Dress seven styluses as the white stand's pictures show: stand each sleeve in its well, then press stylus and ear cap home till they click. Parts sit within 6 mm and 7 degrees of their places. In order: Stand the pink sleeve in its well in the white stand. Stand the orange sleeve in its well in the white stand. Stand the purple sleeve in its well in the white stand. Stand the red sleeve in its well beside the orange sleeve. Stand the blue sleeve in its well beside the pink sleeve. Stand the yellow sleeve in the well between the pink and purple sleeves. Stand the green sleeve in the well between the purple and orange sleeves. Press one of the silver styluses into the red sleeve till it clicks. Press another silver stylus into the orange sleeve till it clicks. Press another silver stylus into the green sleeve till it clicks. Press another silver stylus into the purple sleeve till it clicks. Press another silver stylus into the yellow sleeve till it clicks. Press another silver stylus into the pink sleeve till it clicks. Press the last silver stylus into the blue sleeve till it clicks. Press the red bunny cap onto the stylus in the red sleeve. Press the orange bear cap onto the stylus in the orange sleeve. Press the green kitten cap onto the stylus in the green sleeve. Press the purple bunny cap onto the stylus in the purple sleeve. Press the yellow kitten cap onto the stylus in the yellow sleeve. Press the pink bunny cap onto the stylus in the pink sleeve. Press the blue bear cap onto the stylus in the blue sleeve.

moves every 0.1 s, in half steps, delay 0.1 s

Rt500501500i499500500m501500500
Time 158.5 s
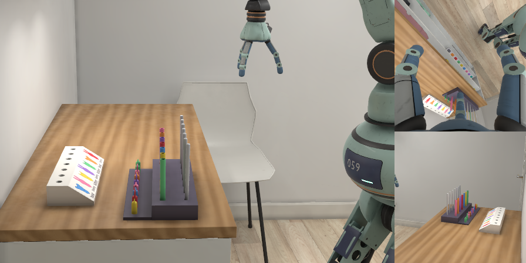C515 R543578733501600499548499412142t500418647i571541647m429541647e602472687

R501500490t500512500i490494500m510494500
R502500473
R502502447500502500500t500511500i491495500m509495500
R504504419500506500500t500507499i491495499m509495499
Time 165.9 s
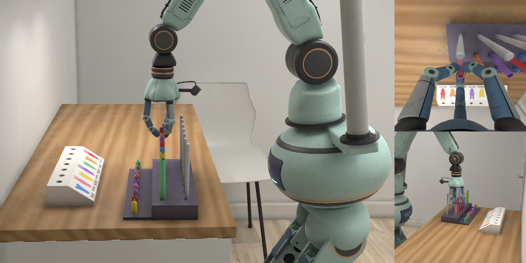C515 R476607654500600500457500410007t500489646i510506646m490506646e531477661

R498444498
R482430488i488494494
R464430475t500509496m513492492
R439450456i488495494
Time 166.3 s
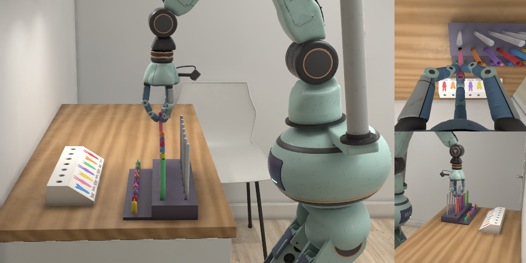C515 R475597653500600500457500409005t500490645i509505645m490506646e537474662

R421478445
R412492440
R410492438498502500500
R412490438
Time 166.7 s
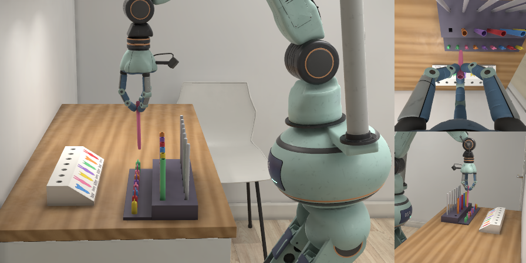C515 R457589640501600501457501410005t500490646i509505646m490506646e526481656

R414490438
R412492438500502502500
R412492440
R414492440
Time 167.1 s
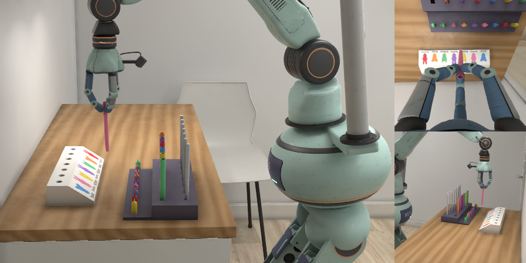C515 R438587626501600501456501410005t500490646i509505646m490506646e512493649

R417492441
R426500448
R442510460
R464516477
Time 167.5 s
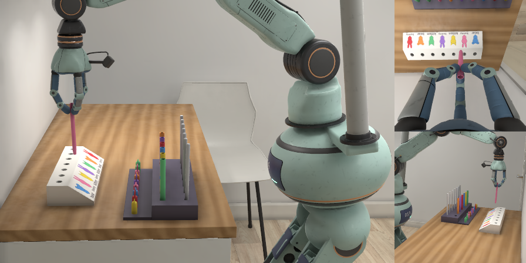C515 R421586614501600501456501410005t500490646i509505646m490506646e500510642

R484516490
R496510499
R500504500
hold
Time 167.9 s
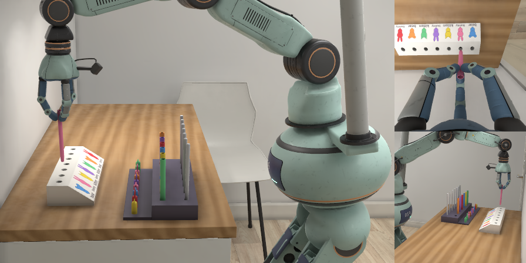C515 R417589612500600500456500410005t500490646i509505646m490506646e498513641

R500500500i488496493m514491491
hold
hold
R500512500501500504500
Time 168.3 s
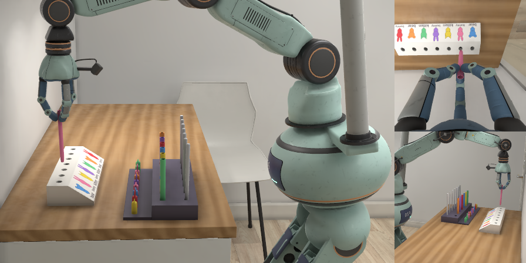C515 R418589612500600500456500410005t500490646i509505645m490506646e498513641

R500526500501500506500
R500536500
R500540500
R500536500
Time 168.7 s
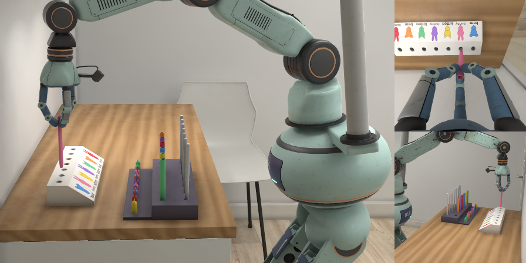C515 R417595612498600501456500410005t500490646i509505645m490506646e498513641

R500528500
R500532500
R500538500
R500534500
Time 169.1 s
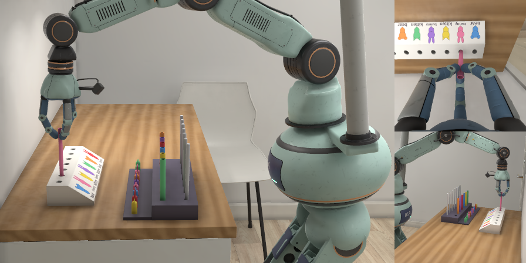C515 R417603612498600501456500410005t500490646i509505645m490506646e497516640

R500524500
R500512500
R500504500
hold
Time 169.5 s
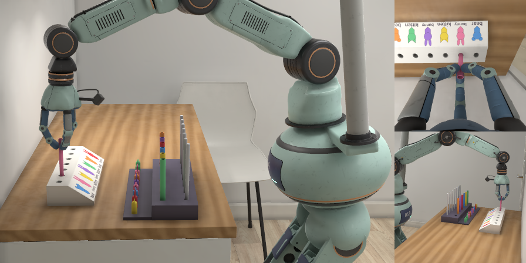C515 R417607612497600501456499410005t500490646i509505645m490506646e496517640

Rt499509495i489496494m514492491
Rt499507497i491497496m511494494
R500500500t500502499i497499499m504498498
Rt500499500i501500500m499500500
R500500500t500497500i503501500m497501500
Rt500495500i504502500m496502500
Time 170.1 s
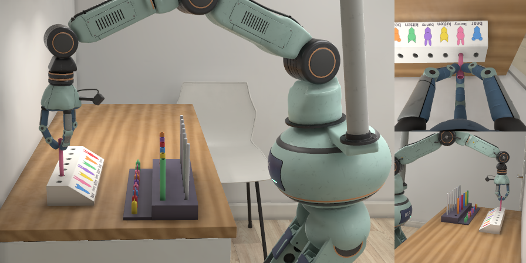C515 R418607612497600501456499410008t500489646i510506646m488507647e496517640

Rt500486500i512507500m489506500
Ri510506500
Rt500491500m494504500
Ri503502501
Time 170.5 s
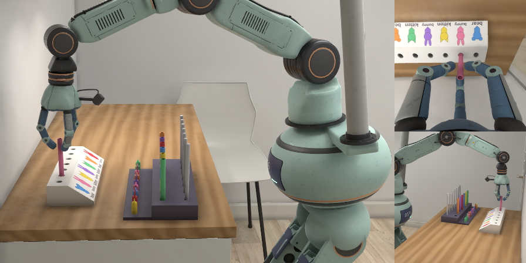C515 R418607612498600501456499410030t500476646i520511646m479511647e496517640

hold
R500498500
R500488500
R500476500
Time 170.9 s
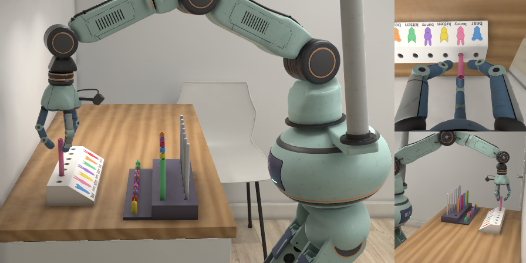C515 R417607612498600501456500410033t500475646i521512647m479512647e496516640

R500460500
R506452501
R530456514
R559464530
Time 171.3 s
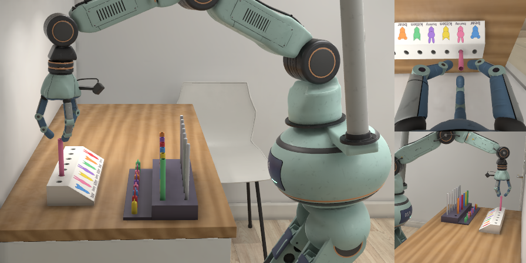C515 R419598612497600501456499410033t500475646i521512647m479512647e500509642

R578476539
R587488544
R590494546500500498500
R590494546499500496500
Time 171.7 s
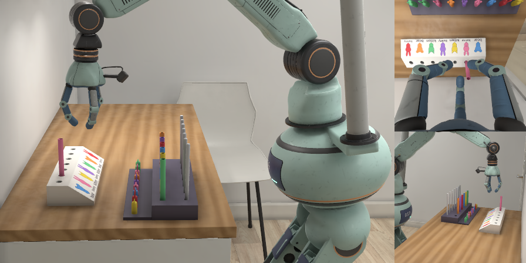C515 R436594621497600500456499410033t500475646i521512647m479512647e514492648

R590494546
R591494543501498496500
R589494544
R590494546
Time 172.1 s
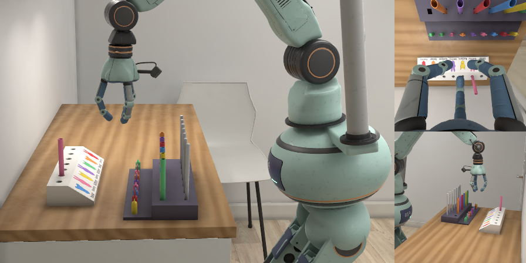C515 R456592631498600500457499410033t500475646i521512647m479512647e527480654

R590498546
R583502540499498496500
R561522530
R535538517
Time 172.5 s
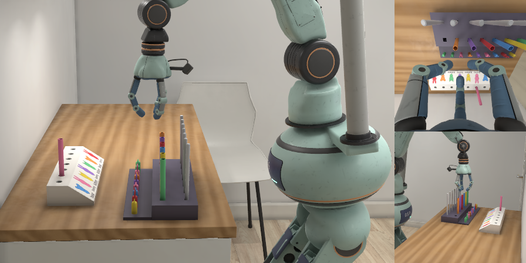C515 R475593640499600500457499410033t500475646i521512647m479512647e539474659

R513536506
R504526501
R500512500
hold
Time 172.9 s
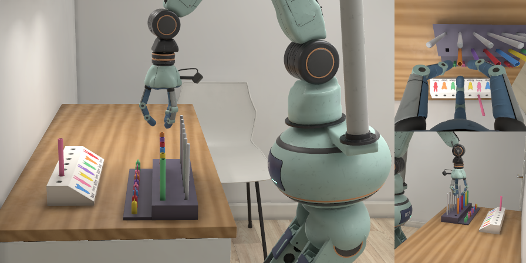C515 R478599642500600500457500410033t500475646i521512647m479512647e536475658

R500500500
hold
hold
R498518500t500504500i495497500m504498500
R498534502
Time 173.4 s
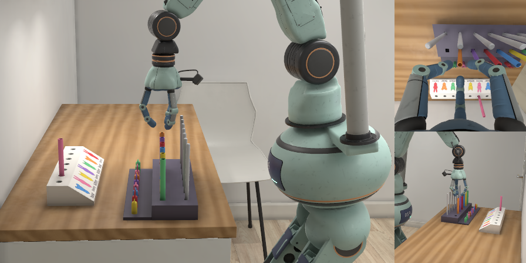C515 R478601642500600500457500410032t500476646i521512647m479512647e535475658

R500540502t500504500i495497500m504498500
R500538500t500504500i495497500m504497500
R500528500t500504500i495497500m504497500
R500516500t500504500i495497500m504497500
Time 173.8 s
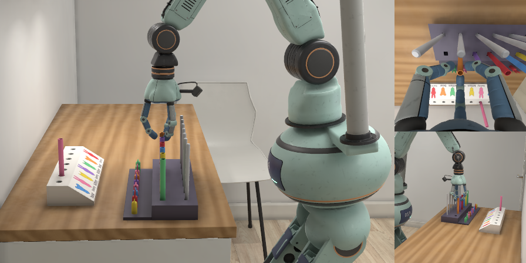C515 R478609642500600500457500410020t500481646i515508647m484509647e530478657

Rt500504500i495497499m505498500
Rt500504500i495497499m505498500
R500500500t500504501i495497500m505498500
R500498500t500504500i498499500m505497500
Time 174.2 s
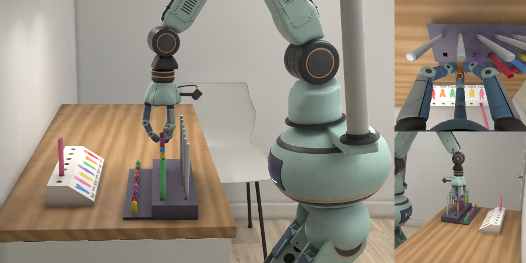C515 R478610642500600500457500410010t500486647i510505647m488507647e529479657

R500488500t500505500i500501500m500500499
R500474500t500503498i495498497m505497497
R500456500t500506496i489494493m510494493
R498444500t500509494i484491490m516491490
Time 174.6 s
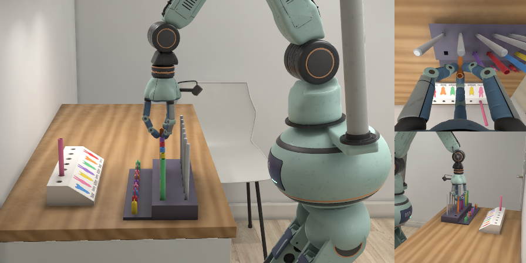C515 R477604642500600500457500410008t500488646i509505646m489506647e533476658

R482434505i485492491
R463432509m515492492
R436452517i487495493
R414476523
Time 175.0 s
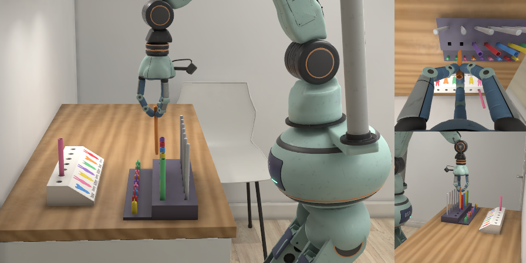C515 R469591644500600500457500410005t500489645i508503645m490506646e536475659

R404490524
R400492523
R402492524
R404490524
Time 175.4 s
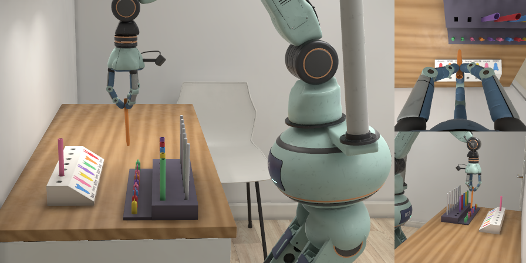C515 R448588649501600500457500410005t500489645i508503646m490506646e522483660

R404490524
R404492522
R406492522
R410492521
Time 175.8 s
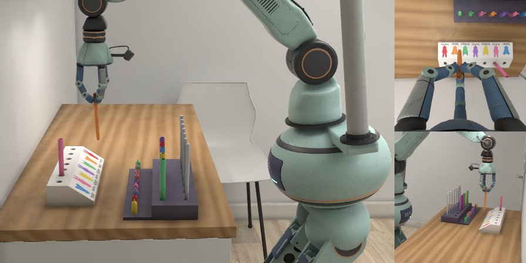C515 R427586654501600500457500409005t500489645i508503646m490506646e508495661

R424502519
R441512515t500508496i486496493
R467516509
R486516504
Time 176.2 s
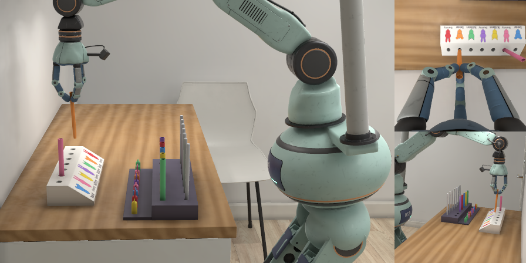C515 R414588657501600500457500409005t500489645i508504646m490506646e498507662

R498510500
R500504500500500502500
hold
hold
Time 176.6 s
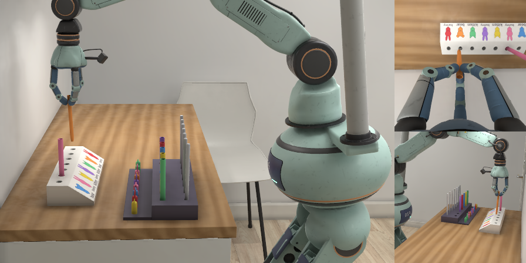C515 R413589657500600500457500409005t500489645i508504646m490506646e498507662

hold
R500512500496500503500
R500526500495500505500
R500534500495500505500
R500538498
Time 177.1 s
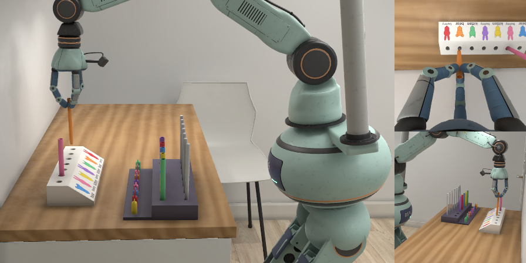C515 R413593657498600497458496410005t500489645i508504646m490506646e498506663

R500534500
R500530500i486497493m515492491
R500534500
R500538500
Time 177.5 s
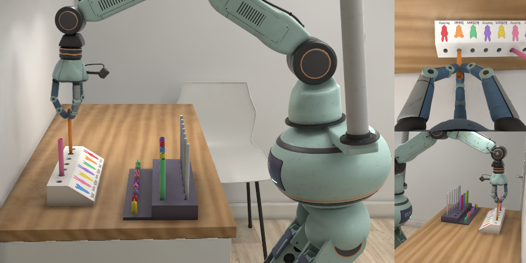C515 R413600657497600496457495410005t500489645i508504646m490506646e497508663

R500532500
R500524500
R500512500
hold
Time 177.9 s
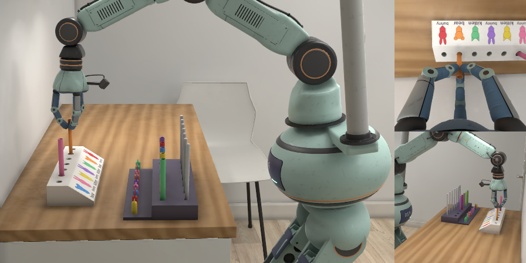C515 R413607657497600496457495410005t500489645i508504646m490506646e495511663

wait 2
Rt500504499i493498497m508496496
Rt500499500i499500500m501500500
Rt500498500i502501500m498501500
Rt500496500i503502500m497502500
Rt500489500i511507499m491505499
Rt500487500i514509499m489507499
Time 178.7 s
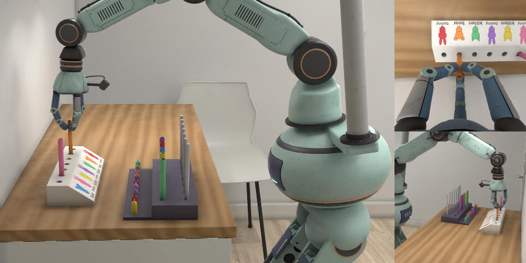C515 R413607657497600496457495410011t500486646i510505646m487507647e495511663

Rt500492501i511507500m492505500
Ri505503501
hold
hold
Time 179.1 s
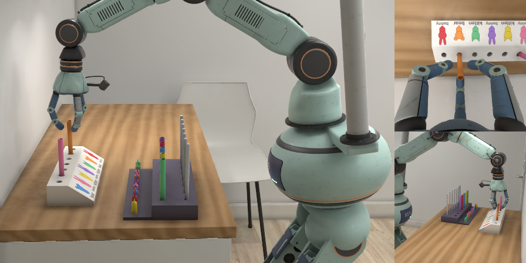C515 R413607657497600496457495410034t500476647i522513646m478513646e495511663

R500494500
R500482500
R500468500
R500456500
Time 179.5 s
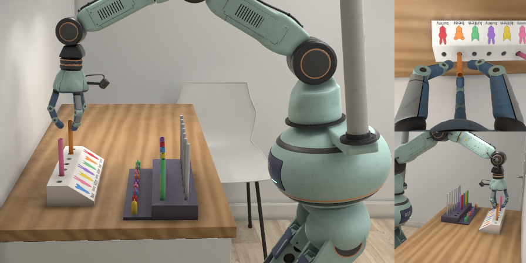C515 R413604657497600496458495410033t500476647i521512647m478513647e496509663

R517454491
R549460479
R576470469
R590482463502500498500
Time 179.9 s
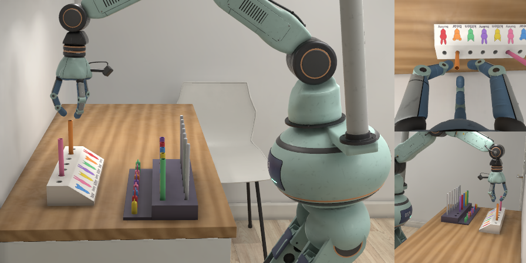C515 R420595654497600496457495410033t500476647i521512647m478513647e505498661

R595492460
R595496460502500498500
R597494458502500498500
R595494460501500496500
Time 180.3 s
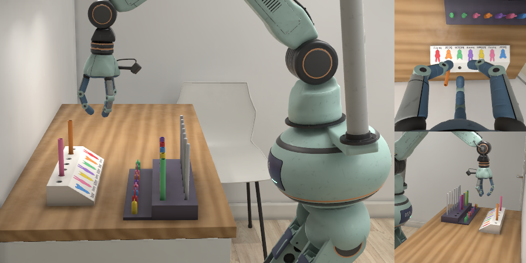C515 R439594647497600498457497410033t500476647i521512647m478513647e516488659

R595494460501500496500
R595494460501502496500
R595494460
R593496460502500498500
